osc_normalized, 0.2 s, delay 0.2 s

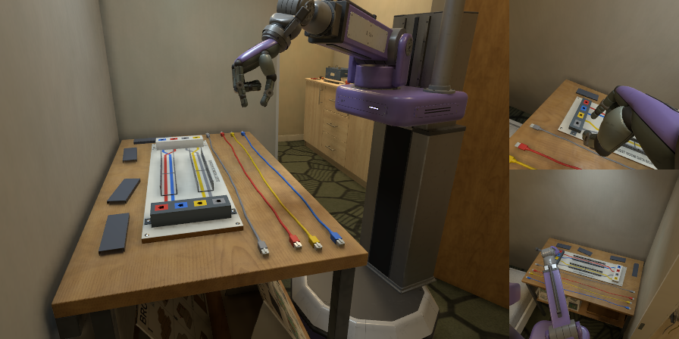R 620 258 237, 7 34 -94, 97 -25 -2, 10, tips 15 27 122, 15 68 123, 6 36 87, -9 32 78, -19 32 70. Base. Camera 912 916 349, -38 -86 -35, -91 41 0

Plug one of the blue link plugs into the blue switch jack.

[-0.077, 0.222, -0.167, 0.060, -0.018, 0.036, 0.80, 0.000, 0.000, 0.000, 0.000, 0.000, 0.000, 0.000, 0.000, 0.000, 0.000, 0.000, 0.000, 0.000, 0.000, 0.000, 0.000, 0.000, 0.000]
